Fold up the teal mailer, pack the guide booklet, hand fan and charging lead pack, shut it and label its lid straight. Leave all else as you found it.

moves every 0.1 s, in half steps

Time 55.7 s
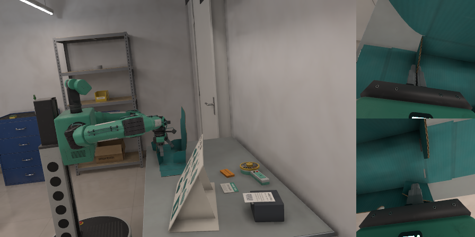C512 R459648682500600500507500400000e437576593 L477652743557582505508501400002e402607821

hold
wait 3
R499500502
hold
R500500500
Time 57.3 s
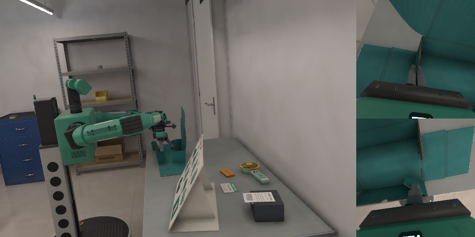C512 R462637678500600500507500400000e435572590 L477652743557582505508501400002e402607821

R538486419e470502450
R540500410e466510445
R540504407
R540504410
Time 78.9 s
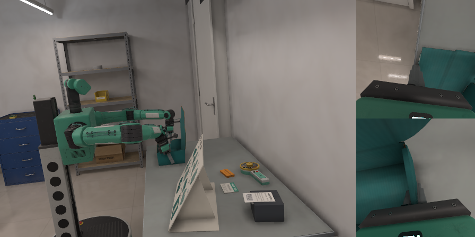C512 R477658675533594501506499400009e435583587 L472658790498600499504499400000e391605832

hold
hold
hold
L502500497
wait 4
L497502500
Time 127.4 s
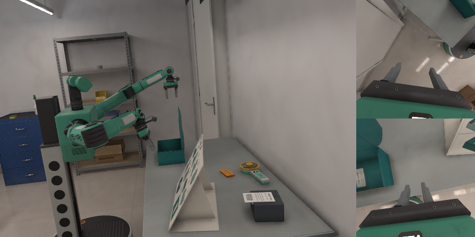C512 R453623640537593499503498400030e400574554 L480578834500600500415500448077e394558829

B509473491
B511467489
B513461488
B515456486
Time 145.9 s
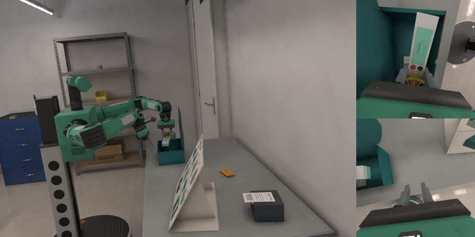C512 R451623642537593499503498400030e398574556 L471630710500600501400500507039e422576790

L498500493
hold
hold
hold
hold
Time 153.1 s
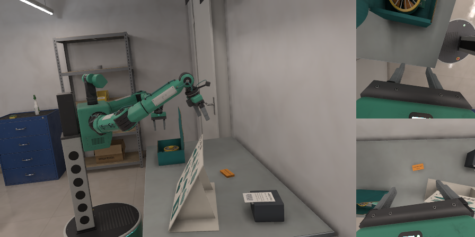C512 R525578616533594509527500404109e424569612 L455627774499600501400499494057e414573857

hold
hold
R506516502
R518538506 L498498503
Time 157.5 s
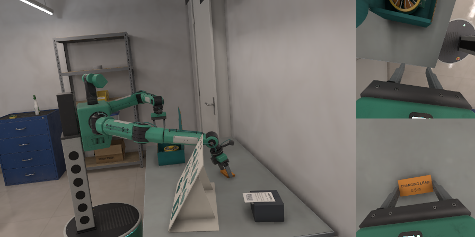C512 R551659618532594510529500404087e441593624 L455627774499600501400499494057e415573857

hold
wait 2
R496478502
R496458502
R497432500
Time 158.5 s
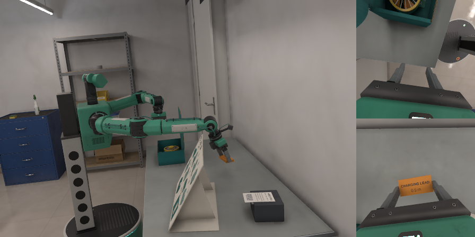C512 R550636618532594510529500404087e439584622 L455627774499600501400499494057e415573857

R487412500
R483412500
R481412498e494468501
R478410499
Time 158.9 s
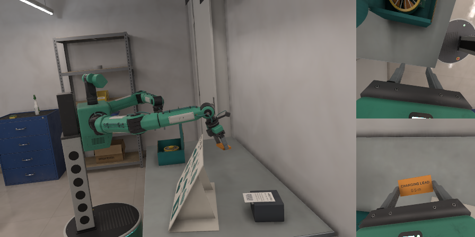C512 R547618617533594510529500404087e437578621 L455627774499600501400499494057e415573857

R477410500
R477412500
R478414499
R478414499
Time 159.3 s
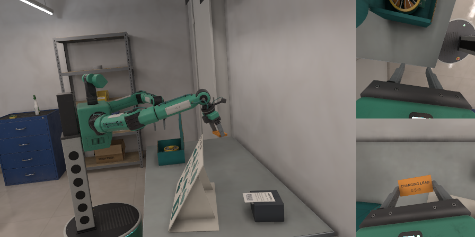C512 R543600617532594510529500404087e435573620 L455627774499600501400499494057e415573857

R479414502e505464514
R479412502e502460517
R477414500
R480430500
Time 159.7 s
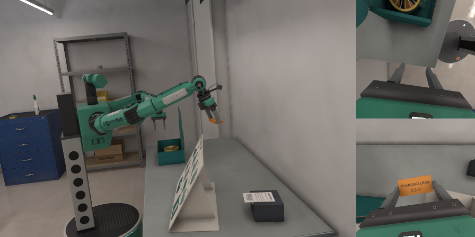C512 R539582616533594510529500404087e435565622 L455627774499600501400499494057e415573857

R487450500
R492472501
hold
hold
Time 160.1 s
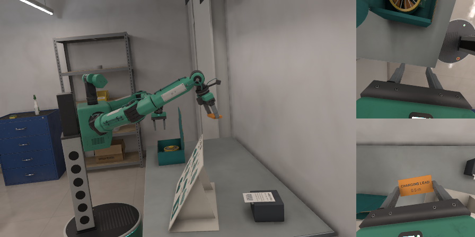C512 R538578616532594510529500404087e435562623 L455627774499600501400499494057e415573857

hold
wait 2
B498497499
B493488494
B485476488
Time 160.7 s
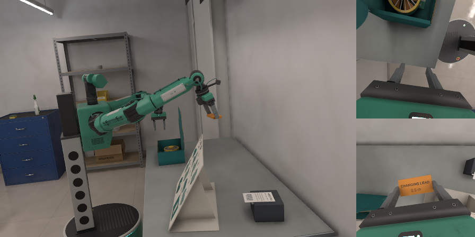C512 R538577615532594509529500404087e434562620 L455628773499600500400499494057e415573854

B478464482
B472455477
B469450474
B467449474
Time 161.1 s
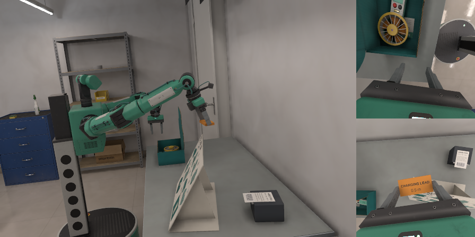C512 R523578579533594508522500402087e420563594 L451627742499600501400499501057e417573828

B469452475
B473457477
B479466482
B486477488
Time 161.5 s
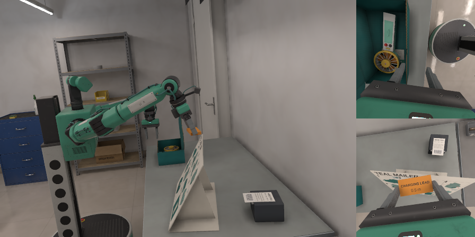C512 R506578546534594506516500401087e405562568 L445627713500600501400500507057e416573802

hold
hold
hold
hold
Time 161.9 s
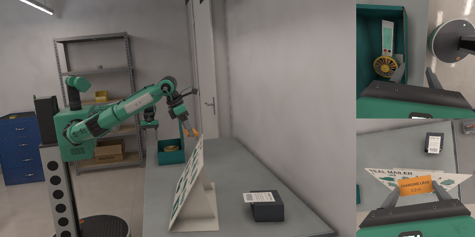C512 R504577544533594505515500401087e403562564 L444628711499600500400499508057e416573799

hold
hold
hold
hold
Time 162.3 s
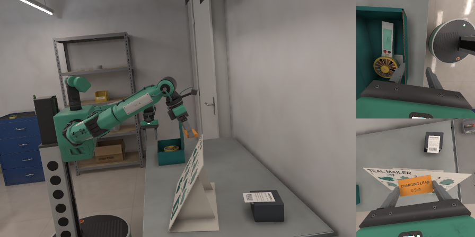C512 R504578542533594505515500401087e403563564 L444627710500600501400499508057e416573798

R492504524 L512482504498490496497
R485514546 L530464503497480490491
R480522573500502500500 L549442504498468486500
R476528595 L562426507496460482493
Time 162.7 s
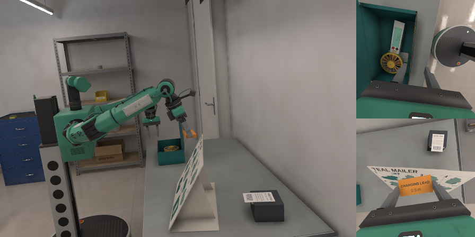C512 R502581551534594504514499401087e399566560 L450621711505600500400505495048e416570798

R475532606 L570418510494456481500
R475534606503502500500e479518484 L570418513494456481495e494454485
R475534606e486510489 L568418513495462484500e493452480
R475534606 L560414513498474486500
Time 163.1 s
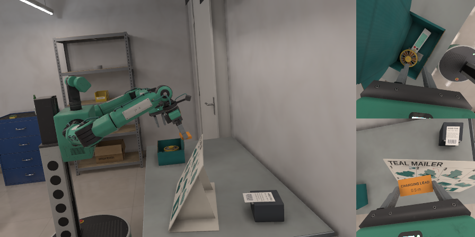C512 R497588573534594504513500401087e393571555 L465604713518598500408517464036e414560795

R475534606502500501500 L550410517500496493500
R475534606502502501500 L540406520503518500500
R476534609 L534402525505534506500
R477532608e517496510 L531406526508542509500e497466460
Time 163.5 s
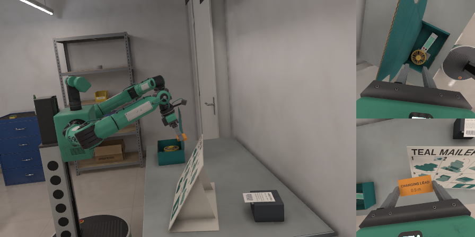C512 R493596595534594504511500401087e393573555 L475584717519598500406518472036e413553791

R475534606500500500500e522492514 L539426524508538513500e502472444
R476532605500502500500e525492516 L550452520504528515500e511488428
R476534605e532492521 L561482516501516516500e517504418
R478534606e536492525 L562504511501506516500
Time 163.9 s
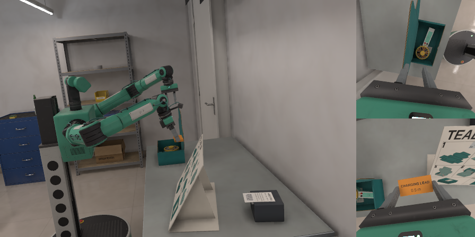C512 R488604617534594503510499401087e398571558 L485573721507600500400507494036e414549778

R475534606502502501500e542488531 L548512509500500513500
R475534606 L532510507501498508500
R474532605 L514504505500500503500
R475532606500500500500 L503502502500500500500
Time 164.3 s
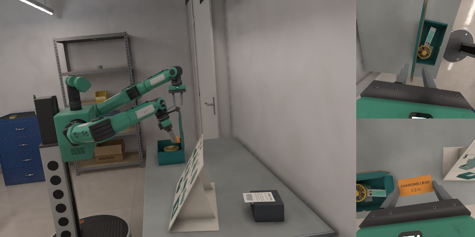C512 R484612639534594503509500400087e407569565 L493575722500600500400499494036e416551764

R476532605500502500500e553488550
R476534605e555486556 L496500502
R476534605e554490558
R475534606500502500500e558494569
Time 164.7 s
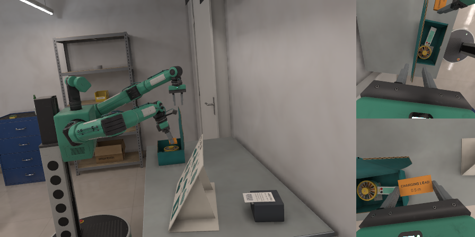C512 R479619661534594502508500400087e418566577 L494575722500600500400500494036e416551764

R475534604e558496576
R476534605e555500576
R479536602e552500581
R484542595501502498500
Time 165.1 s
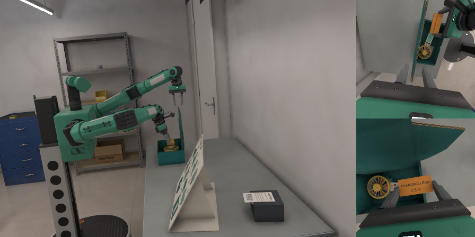C512 R475627682534594502507499400087e430566593 L494575722500600500400500494036e416551763

R500550570
R516560542
R527562518
R532562507
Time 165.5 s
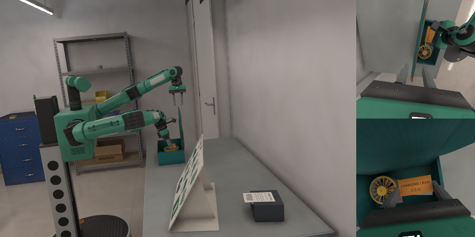C512 R477640693534594502506500400087e436571603 L494575722500600500400500494036e416551763

R535562504e512532514
R533560502500500500500e511528516 L496498502
R526552502
R519540502
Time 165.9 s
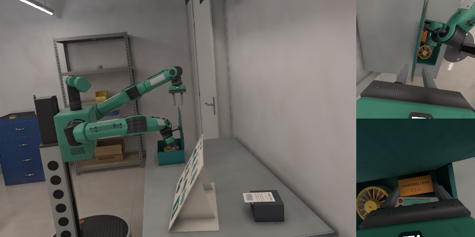C512 R484653693534594502506500400087e438577607 L494575722500600500400500494036e416551763

R512530501
R507524500
R503512502
R499504502
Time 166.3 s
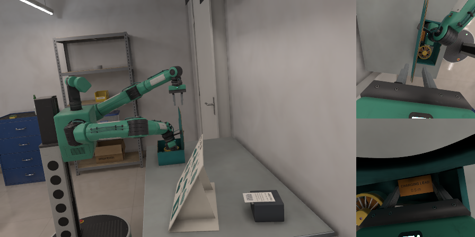C512 R487658693534594502506500400087e439581608 L494575722500600500400500494036e416551763

hold
hold
R499496502
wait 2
R498498499 L494500501
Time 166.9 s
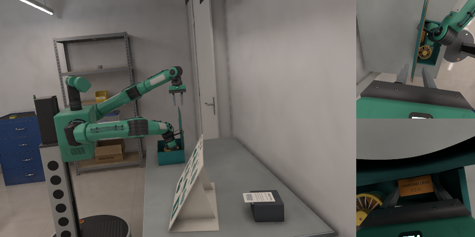C512 R487658693534594502506500400087e439581608 L494575722500600500400500494036e416551763

hold
hold
hold
R497498500500500500512
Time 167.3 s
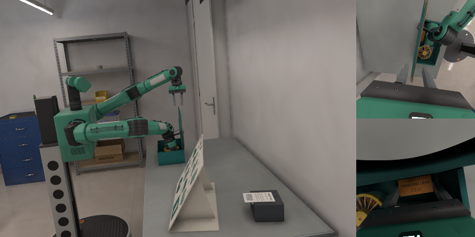C512 R487658693534594502506500400087e439581607 L494575722500600500400500494036e416551763

hold
hold
hold
R494486501
R487468500
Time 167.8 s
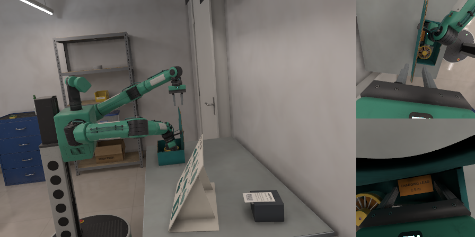C512 R487658693534594502506500400099e439581607 L494575722500600500400500494036e416551763

R477442500e493470490
R470418500e490456490
R467402498500498500497e486452485
R464400491500494500500e481454476
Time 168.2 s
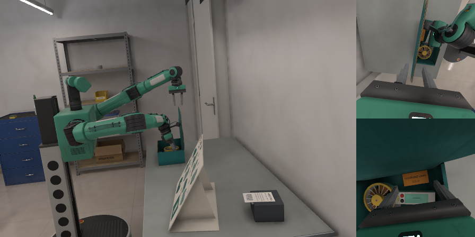C512 R481642693534594502507500400096e437572604 L493575722500600500400500494036e416551763

R470408473501484498489
R481420448501470498500
R490432427502460497488
R493438420504454495500
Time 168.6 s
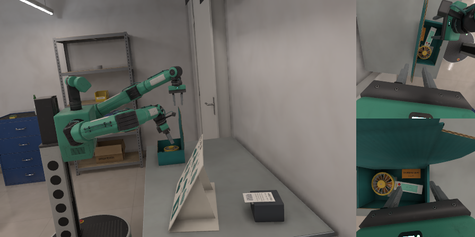C512 R477627685534594509522501402076e428567589 L494575722500600500400500494036e416551763

R494442418504452495488
R493442420505452496500e432510417
R493442420505452496488
R494442418502452497500
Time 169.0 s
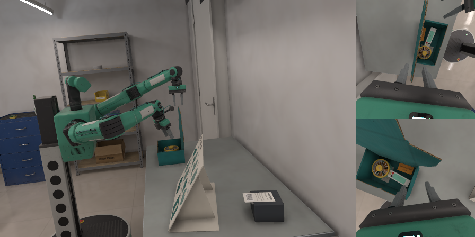C512 R476613665531592526558504419049e413570570 L494575722500600500400500494036e416551764

R498446423504450495491
R505450434504450495500
R514456451504450495496
R526462469504450495500
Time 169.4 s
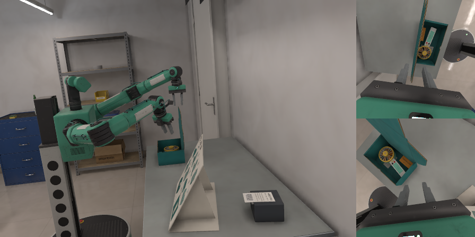C512 R477603650522590538583504445036e404573562 L493575722500600500400500494036e416551764

R536472485504450495500e523494520
R544478498504450495500
R550480507504450495500
R555484514504450495500
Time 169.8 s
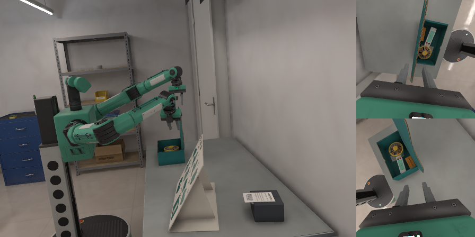C512 R487598649508588547598502479036e411572568 L494575722500600500400500494036e416551763

R553496520504456495500
R543514530504466495500
R529526532502478497500
R512528527500490497500
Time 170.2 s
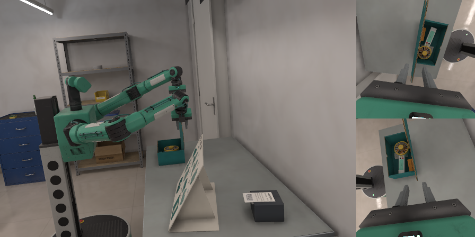C512 R497600654497586550600501505036e421574578 L494575722500600500400500494036e416551763

R502520517
R498508509
hold
hold
hold
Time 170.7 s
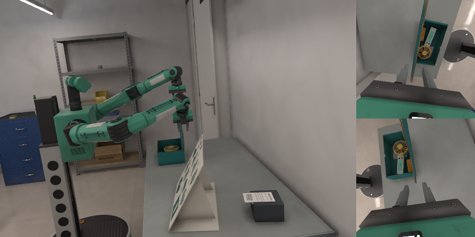C512 R497603656497587550600500506036e422575579 L494575722500600500400500494036e416551763

hold
hold
R494498501
hold
hold
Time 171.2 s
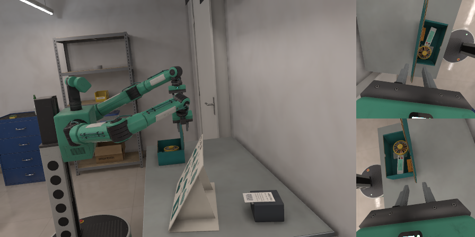C512 R497603656497587550600500506036e422575578 L494575722500600500400500494036e416551763

hold
L495512504
L495526506
L497532508
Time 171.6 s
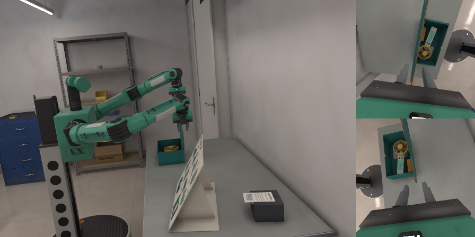C512 R497603656497587550600500506036e422575578 L493578722500600500400500494036e416553766

L497532508
L495532504
L495530504
L496518505
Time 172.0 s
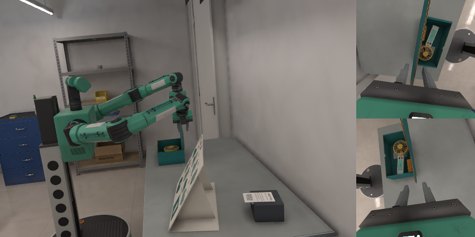C512 R497603656497587550600500506036e422575578 L493585723500600500400500494036e418557771

hold
hold
L494498501500500500463
L496498502
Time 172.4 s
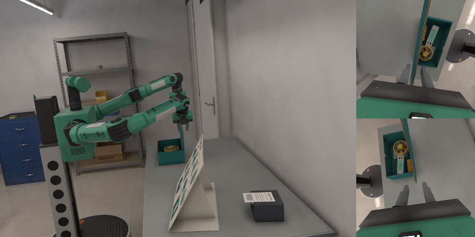C512 R497603656497587550600500506036e422575578 L493586723500600500400500494018e418557771

hold
hold
hold
hold
L489500502500500490500e497494528
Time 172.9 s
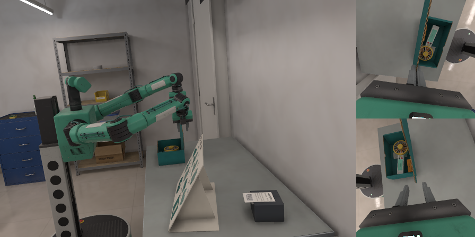C512 R497603656497587550600500506036e422575578 L493586723500600500400500494002e418557771

L479502502500500480500
L466504502501500468500
L462506501503500460500
L459508502502500457500
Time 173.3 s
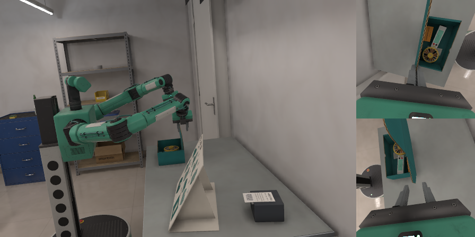C512 R497603656497587550600500506036e422575578 L487586723525597502403525494002e414555788

L462510501502502454500
L469512502502502454500e474492561
L476512502502500454500
L482514504502500454500
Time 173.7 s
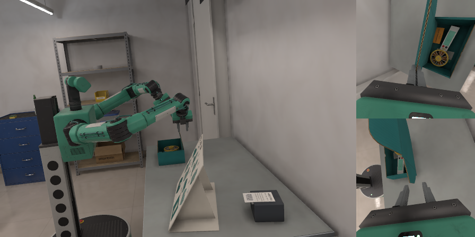C512 R497603656497587550600500506036e422575578 L481588722555583503417555495002e409552801

L485516504502500454500
L485518504501500456500
L488518503502500457500
L488520503502500457500
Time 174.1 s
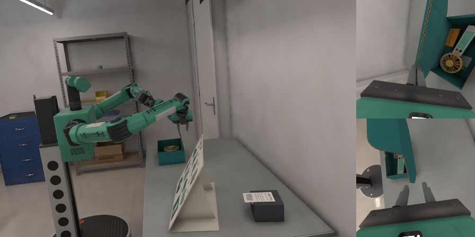C512 R497603656497587550600500506036e422575579 L478591722580560505440580497002e406553807

L489522504501502456500
L489522504501502456500
L492522504502500457500e512526497
L495524504501498458500e517530490
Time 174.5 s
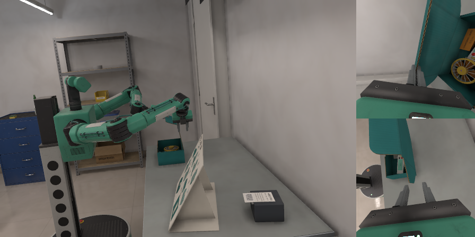C512 R497603656497587550600500506036e422575579 L475595722595530505470595499002e407557808

L498524503501498458500e520536487
L498524503501500458500e521540486
L498524503500500460500e522540481
L498520503500500467500
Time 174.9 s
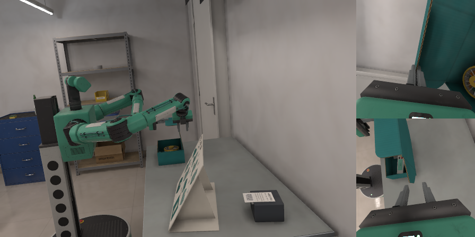C512 R497603656497587550600500506036e422575579 L475599722600498505502600501002e411564805

L499516504500500477500
L499510504498500489500
hold
hold
L499498502500500500500
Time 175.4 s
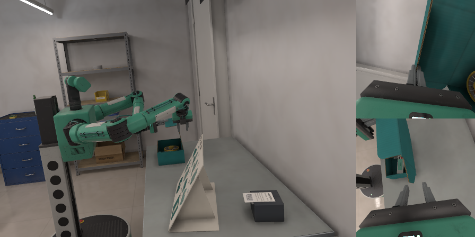C512 R497603656497587550600500506036e422575578 L474600722599490505510599501002e413568803

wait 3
L497498500500500500500
hold
hold
L499498502
L499498502498500499520
